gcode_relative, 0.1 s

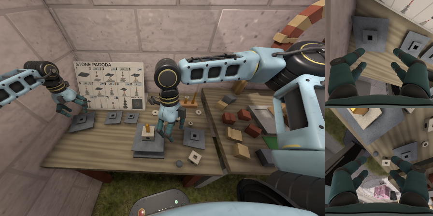R 334 -106 889, -20 -8 -98, 64 -76 -7, 52, tips 19 -34 131, 19 34 131, -19 34 131, -19 -34 131. L 594 324 832, -1 0 -100, 14 -99 0, 60, tips 19 38 131, 19 -38 131, -19 -38 131, -19 37 131. Base. Camera 131 -18 1252, 66 -16 -73, -23 -97 0

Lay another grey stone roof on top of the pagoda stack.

T1 G91 G1 X-6.0 Y-8.5 Z-7.5 A-1.1 B1.2 C-3.7 S51.7
T2 G91 G1 X4.9 Y8.2 Z-9.8 A0.0 B0.0 C0.0 S60.8
